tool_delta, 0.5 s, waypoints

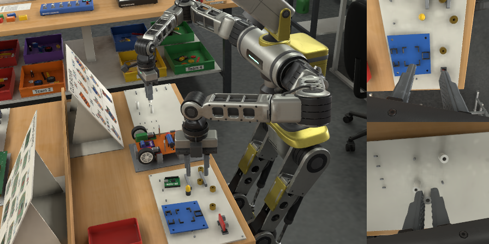R -178 882 1638, 0 100 0, -39 0 92, 12. L 1 798 1031, 0 100 0, 100 0 -2, 38. Base. Camera 948, -2 53 85, 100 5 0

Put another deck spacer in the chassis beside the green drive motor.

R528381460500500514489 L500500500500500501500 B499500500
